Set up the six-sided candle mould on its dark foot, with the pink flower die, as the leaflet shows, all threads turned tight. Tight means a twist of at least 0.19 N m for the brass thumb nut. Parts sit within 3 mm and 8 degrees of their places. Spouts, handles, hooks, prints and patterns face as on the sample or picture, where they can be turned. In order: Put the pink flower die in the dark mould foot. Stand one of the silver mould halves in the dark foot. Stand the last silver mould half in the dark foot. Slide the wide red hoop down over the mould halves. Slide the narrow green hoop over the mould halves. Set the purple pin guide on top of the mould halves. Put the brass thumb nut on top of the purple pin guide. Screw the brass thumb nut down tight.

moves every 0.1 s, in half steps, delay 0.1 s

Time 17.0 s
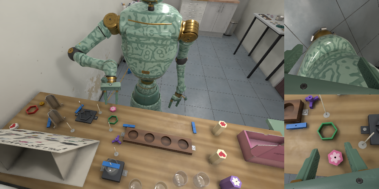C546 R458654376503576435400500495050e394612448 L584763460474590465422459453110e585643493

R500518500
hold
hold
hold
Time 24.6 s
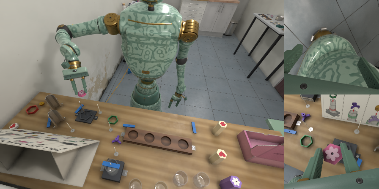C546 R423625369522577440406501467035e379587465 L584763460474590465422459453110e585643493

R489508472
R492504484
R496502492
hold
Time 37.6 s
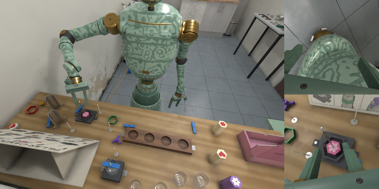C546 R419646369521577440405500467043e379592468 L584763460474590465422459453110e585643493

R498420500
R498426500500502500500
R494438496500510500500
R490452494500516500500
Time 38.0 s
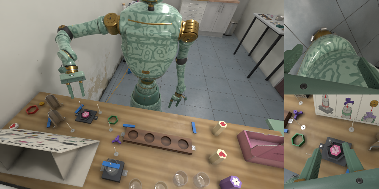C546 R418628370520577439405500469043e378586469 L584763460474590465422459453110e585643493

R486470490500522500500
R482484488500528500477
R478494489500534500500
R478500489500536500500
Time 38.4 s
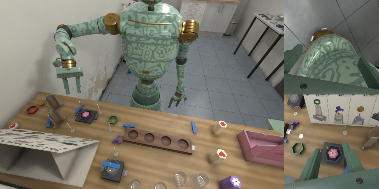C546 R415622368511577437401500484041e378585468 L584763460474590465422459453110e585643493

R478502489500536500500
R476502489500536500500
R474502489500536500500
R476502489500536500500
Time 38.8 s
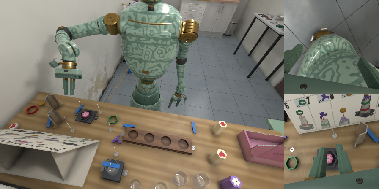C546 R409622365491577437401500514020e379587462 L584763460474590465422459453110e585643493

R478504491500536502500
R478504491500536502500
R476502491500536500500
R476502491500536500500
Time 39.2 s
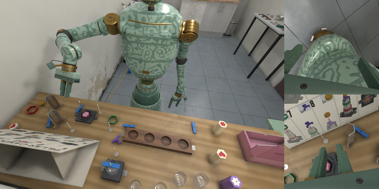C546 R405623363476577441407500537020e381589458 L584763460474590465422459453110e585643493

R478504491500536500500
R478504493500536500500
R478504493500536500500
R478504493500536502500
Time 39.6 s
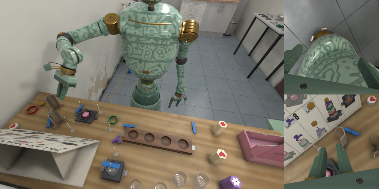C546 R399624361460577451423500563020e385591449 L584763460474590465422459453110e585643493

R478506493500536502500
R478506493500538500500e517498464
R478506493500538500500
R480506494500536500500
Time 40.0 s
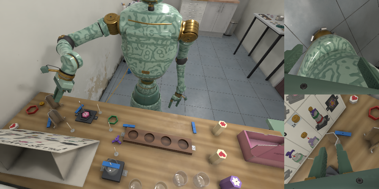C546 R394625359447577464443500582020e389591441 L584763460474590465422459453110e586643494

R480506494500534500500
R480506494500536500500
R482506494500536500500
R482508494500534502500
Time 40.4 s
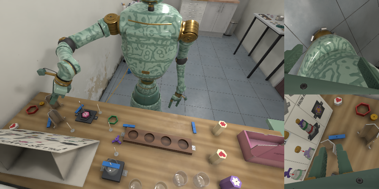C546 R390627358440577477464500593020e392591436 L584763460474590465422459453110e586643494

R484514496500530502500
R486520496500526500500
R490524496500518500500
R496522498500510500500
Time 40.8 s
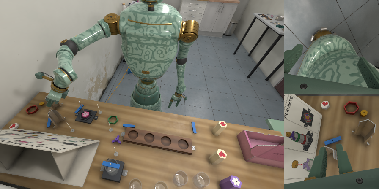C546 R386630356436577493488500599020e398592429 L584763460474590465422459453110e586643494

R498518500500506500500
R500514500
R500508500
hold
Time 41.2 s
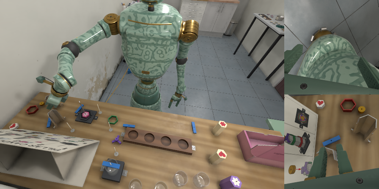C546 R385634356436577496492499600020e399593428 L584763460474590465422459453110e586643494

hold
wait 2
R500504502
R500510502
R500520500
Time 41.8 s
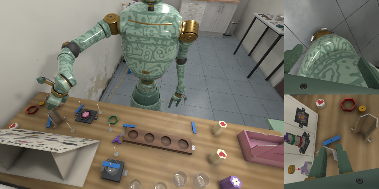C546 R385635356436577495492499600020e399594428 L584763460474590465422459453110e586643494

R500524500498498500500
R500526500
R500522500
R500516500
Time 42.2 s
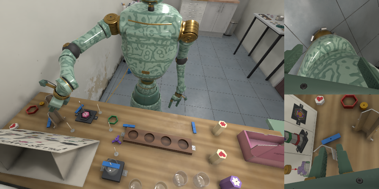C546 R385640356436576494491500600020e399596429 L584763460474590465422459453110e586643494

R500508500
hold
hold
R502500502500500500480
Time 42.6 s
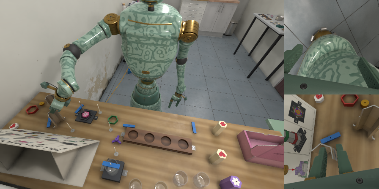C546 R385642356436576494491500600020e400597429 L584763460474590465422459453110e586643494

hold
hold
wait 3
R500496500
R500490500
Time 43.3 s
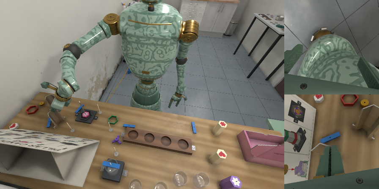C546 R386642356436576494491500600002e400597429 L584763460474590465422459453110e586643494

R500476500
R500464500
R500446500
R500434502
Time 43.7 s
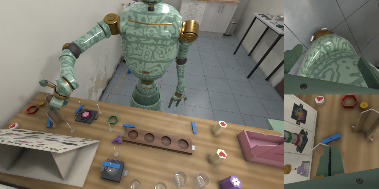C546 R386637356436577494491500600002e399594428 L584763460474590465422459453110e586643494

R500430502500498500500
R502430500500494500500
R506442498500490500500
R510456498500482500500
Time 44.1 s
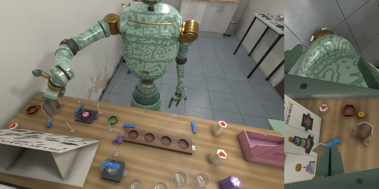C546 R386622356436577492488500599002e397588428 L584763460474590465422459453110e586643494

R512472498500474502500
R514484498500470500500
R516492498500466500500
R518496496500464500500
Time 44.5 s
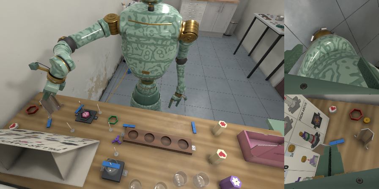C546 R389617356439577480468500595002e394588433 L584763460474590465422459453110e586643494

R518498496500464500500
R518498496500464500500
R518496498500464500500
R520496498500464500500
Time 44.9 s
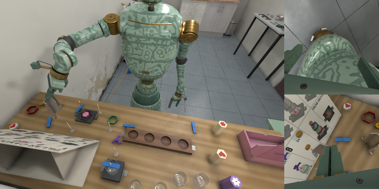C546 R392617355446577466447500585002e391589437 L584763460474590465422459453110e586643494

R520498498500464500500
R520496498500464500500
R520496498500462500500
R520496498500464500500
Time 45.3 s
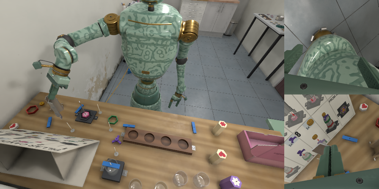C546 R396616354457577453426499567002e387590443 L584763460474590465422459453110e586643494

R520498500498464500500
R522498499500464500500
R522498499500464500500
R522498499500464500500
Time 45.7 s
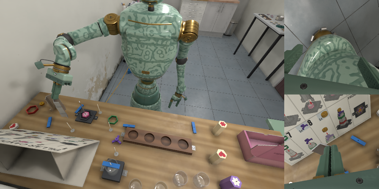C546 R401616354473577442409499541002e384590449 L584763460474590465422459453110e586643494

R520498500500462500500
R522496501500462500500
R522496501498464500500
R522498501500464500500
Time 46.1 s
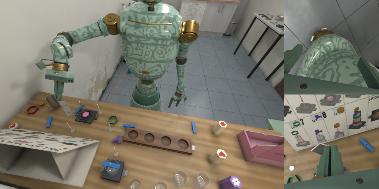C546 R405616353488577437402499518002e383590452 L584763460474590465422459453110e586643494

R520500502500464500500
R522498501500464500500
R522500501500466500500
R520504502500468500500
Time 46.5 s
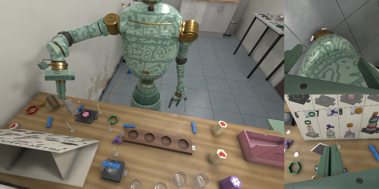C546 R411616354508577437401500487002e382590455 L584763460474590465422459453110e586643494

R516514504500472500500
R512526504500478500500
R508540502500486500500e500508508
R506550502500492500500
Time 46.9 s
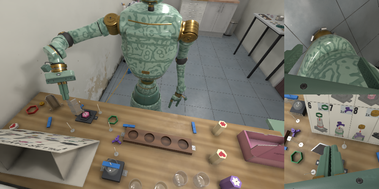C546 R414620354520577440405500469002e382592455 L584763460474590465422459453110e586643494

R502550502
R502542502
R500528500
R500516500
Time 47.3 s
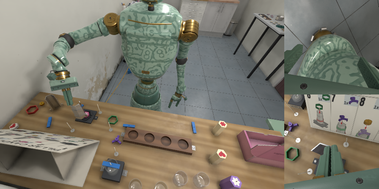C546 R415629354521577440406500466002e383594456 L584763460474590465422459453110e585643493

R500508502
R500502502
hold
hold
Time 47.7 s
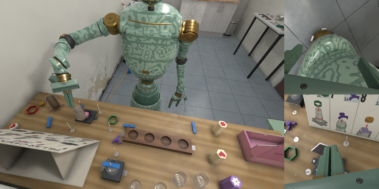C546 R415632354521577440406500467002e383595457 L584763460474590465422459453110e585643493

hold
hold
R500496500
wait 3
R502500506
R502504514
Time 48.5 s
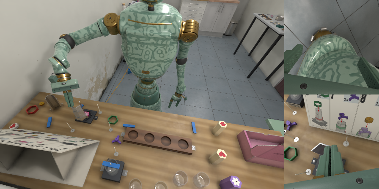C546 R415632354521577440406500467002e383595457 L584763460474590465422459453110e585643493

R505508524
R507512530500498498500
R507514526
R504516520
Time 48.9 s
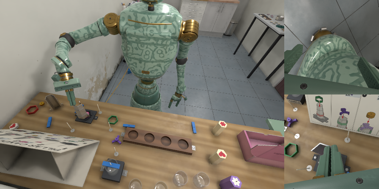C546 R416634359522577440406500466002e381594462 L584763460474590465422459453110e585643493

R502518512
R502516504
R502516502
R500514502
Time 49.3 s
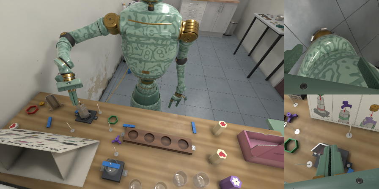C546 R416637361522577440406501466002e381595463 L584763460474590465422459453110e585643493

R500510502
R500508500
hold
hold
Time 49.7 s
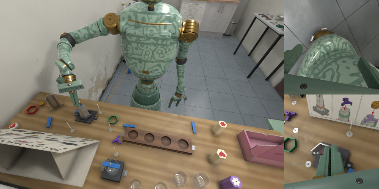C546 R416640362522577440406501466002e381596463 L584763460474590465422459453110e585643493

R500502500500500500510
R500500500500500500507
hold
hold
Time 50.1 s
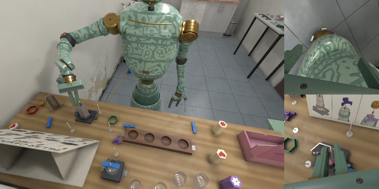C546 R416640362522577440406501466012e381596463 L584763460474590465422459453110e585643493

hold
hold
hold
hold
R500496500
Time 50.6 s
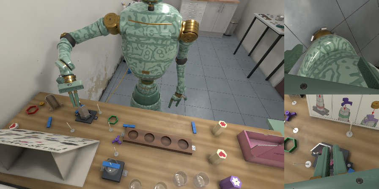C546 R416640362522577440406501466008e381596463 L584763460474590465422459453110e585643493

R500492500
R500482500500502500500
R498474502
R490468504500506500500
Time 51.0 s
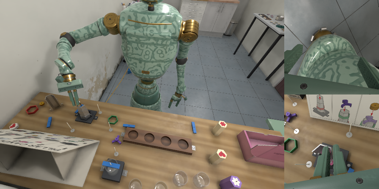C546 R416637362522577440406501467008e381595463 L584763460474590465422459453110e585643493

R480468506498514500500
R468472511498522500500
R458480515498526500512
R450488517498532500500
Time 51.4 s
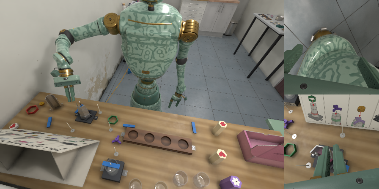C546 R411631363514576437402500478010e380592466 L584763460474590465422459453110e585643493

R446494519498536500500
R445496521498538500500
R443496521496538500500
R443498521496538500500
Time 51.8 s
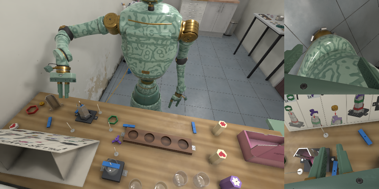C546 R399630367497575434400500505020e378588472 L584763460474590465422459453110e585643493

R443498521498538500500
R445496521498538502500
R443496523498538502500
R445496523498536502500
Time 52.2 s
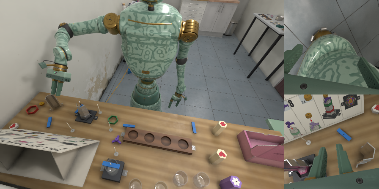C546 R386629372478574436406500533020e377585476 L584763460474590465422459453110e585643493

R443498525498538502500
R445498525498538502500
R447498523498538502500
R452506521498532502500
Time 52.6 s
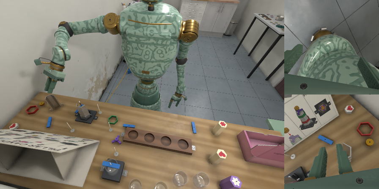C546 R374629377459572444419500558020e377584478 L584763460474590465422459453110e585643493

R460514519498526500500
R470518515500520500500
R480520508500514502500
R492518504
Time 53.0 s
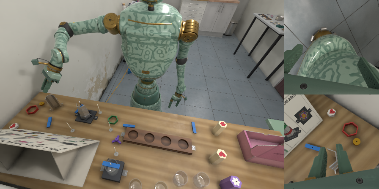C546 R366632381449571452431500573020e377585477 L584763460474590465422459453110e585643493

R498514502
hold
R500502500
hold
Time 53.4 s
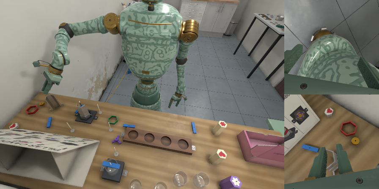C546 R365634381448571452432500573020e377586477 L584763460474590465422459453110e585643493

hold
R502504500500502500500
R502512500
R502520500
R502526500
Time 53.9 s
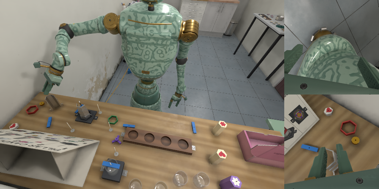C546 R365637381448571453432500574020e377587477 L584763460474590465422459453110e585643493

R500526500
R500522500
R502516500
R502510502
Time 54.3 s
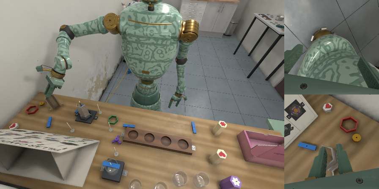C546 R366642381448571452432500574020e378588476 L584763460474590465422459453110e585643493

hold
hold
R500498500500500500480
hold
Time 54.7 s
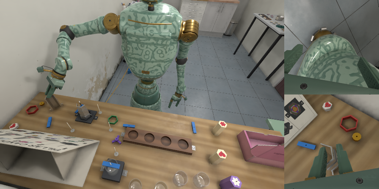C546 R366642381448571452432500574005e378589476 L584763460474590465422459453110e585643493

hold
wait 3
R500496500
R500492500
R500480500
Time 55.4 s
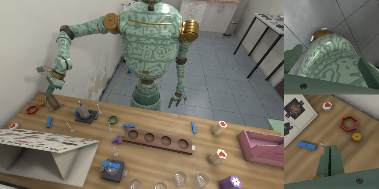C546 R366642381448571453432500574002e378589476 L584763460474590465422459453110e585643493

R500470500
R500456500
R500444502
R500434502
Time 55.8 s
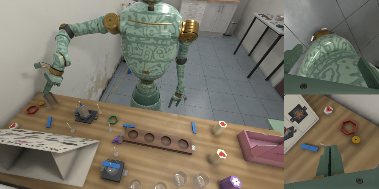C546 R365635381448571453432500574002e377587477 L584763460474590465422459453110e585643493

R500430500
R500428500
R500426500
R502426500
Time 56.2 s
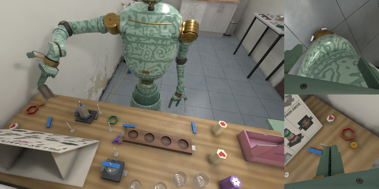C546 R365618381448571453432500574002e377582478 L584763460474590465422459453110e585643493

R502428500
R500430500
R500432500
R500442500
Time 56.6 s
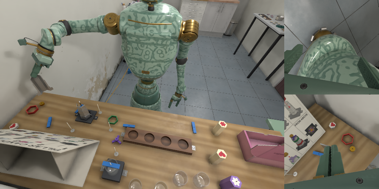C546 R366603381448571452432500573002e377580476 L584763460474590465422459453110e585643493

R500454500
R500468500
R500480500
hold
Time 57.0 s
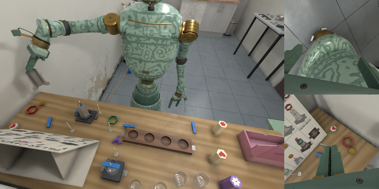C546 R366595381448571453432499573002e377580473 L584763460474590465422459453110e585643493

R500496500
hold
hold
B500501500
B500505500
